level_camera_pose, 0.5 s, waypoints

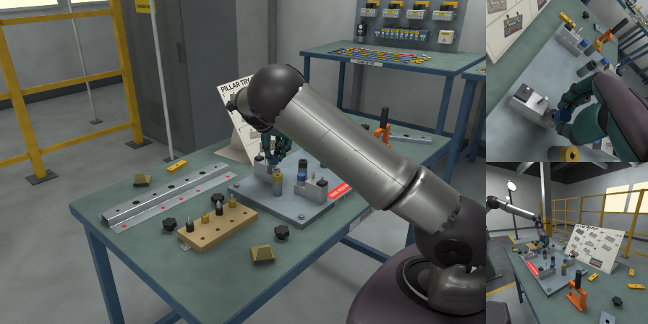R 76 503 1025, 0 100 -1, 71 0 70, 16, tips 15 31 124, 24 61 126, 7 63 126, -10 42 56, -22 42 51. Base. Camera 591, -2 45 89, 100 4 0
R519626506500600499571500570016t500500500i500500500m500500500r500500500l500500500 B500500500

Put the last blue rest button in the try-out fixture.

R520626508500600500571500570001t501515495i498493498m500492497r500499501
